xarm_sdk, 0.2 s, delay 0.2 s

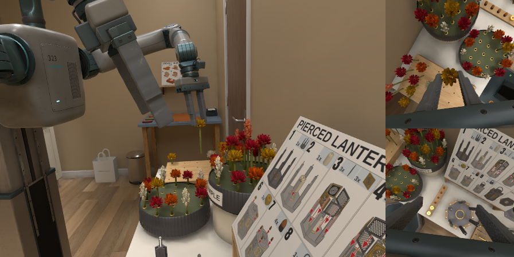R 515 -391 417, 34 16 -93, 43 -90 0, 128. L 568 87 298, 14 -15 -98, -74 -67 -1, 38. Base. Camera 613 -780 475, -8 97 -23, 100 7 -5
right.set_servo_cartesian([515.0, -390.9, 416.9, 179.9, -22.2, 25.7])
right.set_gripper_position(850)
left.set_servo_cartesian([568.2, 87.2, 297.7, -179.6, -12.0, -47.8])
left.set_gripper_position(254)
base.move(0.0, 0.0, 0.0)

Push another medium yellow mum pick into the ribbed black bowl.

right.set_servo_cartesian([514.9, -390.9, 417.1, 179.9, -22.3, 25.7])
left.set_servo_cartesian([543.3, -25.7, 281.0, -179.6, -11.9, -48.3])
left.set_gripper_position(214)
base.move(0.1, 0.1, 0.0)
